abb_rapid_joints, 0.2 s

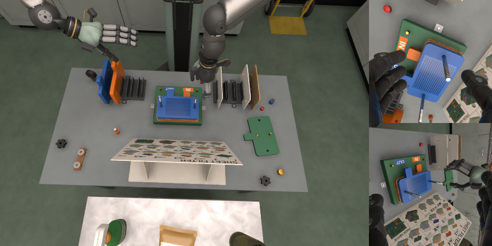R joints 95 66 -99 105 -54 43 48, 488 -193 331, -11 76 -64, 1 64 77, 126, tips 0 -76 145, 23 74 147, 0 74 147, -23 74 147. L joints 102 22 -117 94 -65 12 1, 540 99 201, -2 -5 -100, 95 32 -4, 75, tips 0 52 145, 23 -41 146, 0 -41 147, -23 -41 147. Torso joints 864. Base. Camera 987 32 906, -37 1 -93, -4 100 3
T_ROB_R: MoveAbsJ [95.4,66.4,-99.1,104.8,-53.9,42.7,48.3], vmax, fine, tool0;
T_ROB_R: g_MoveTo 126.1;
T_ROB_R: Set_thumb [0.0,-76.1,145.4];
T_ROB_R: Set_index [23.0,73.7,146.6];
T_ROB_R: Set_middle [0.0,73.9,147.0];
T_ROB_R: Set_ring [-23.0,74.1,146.7];
T_ROB_L: MoveAbsJ [102.1,22.0,-116.8,94.1,-64.7,11.5,0.6], vmax, fine, tool0;
T_ROB_L: g_MoveTo 75.4;
T_ROB_L: Set_thumb [0.0,52.2,145.3];
T_ROB_L: Set_index [23.0,-40.7,146.5];
T_ROB_L: Set_middle [0.0,-40.9,146.7];
T_ROB_L: Set_ring [-23.0,-40.9,146.8];
Set_torso [863.8];
Set_base [0.0,0.0,0.0];

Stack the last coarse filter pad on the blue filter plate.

T_ROB_R: MoveAbsJ [95.4,66.5,-99.2,104.7,-53.9,42.8,48.1], vmax, fine, tool0;
T_ROB_R: g_MoveTo 125.9;
T_ROB_R: Set_thumb [0.0,-75.9,145.5];
T_ROB_R: Set_index [23.0,73.2,146.8];
T_ROB_R: Set_middle [0.0,73.7,147.1];
T_ROB_R: Set_ring [-23.0,73.8,146.9];
T_ROB_L: MoveAbsJ [101.7,30.6,-115.9,102.5,-66.3,7.0,12.2], vmax, fine, tool0;
T_ROB_L: g_MoveTo 56.1;
T_ROB_L: Set_thumb [0.0,42.2,145.3];
T_ROB_L: Set_index [23.0,-28.7,146.5];
T_ROB_L: Set_middle [0.0,-28.9,146.7];
T_ROB_L: Set_ring [-23.0,-29.4,146.8];
Set_base [-0.1,0.0,0.0];
